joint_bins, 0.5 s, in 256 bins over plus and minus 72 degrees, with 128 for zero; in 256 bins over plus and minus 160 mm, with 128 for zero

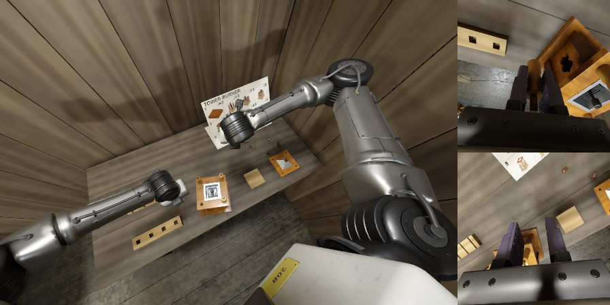R joints 86 55 -98 132 58 -94 116, 439 -258 1153, 34 -26 -90, -61 -79 0, 32. L joints 88 17 -120 104 79 -60 84, 434 35 1005, 1 0 -100, -12 -99 0, 18. Torso joints 516. Base. Head -40 63. Camera 209 -41 1645, 35 -29 -89, -65 -76 0

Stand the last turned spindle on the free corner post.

128 128 128 128 128 128 128 87 132 120 135 145 127 119 160 0 129 128 128 128 128 128
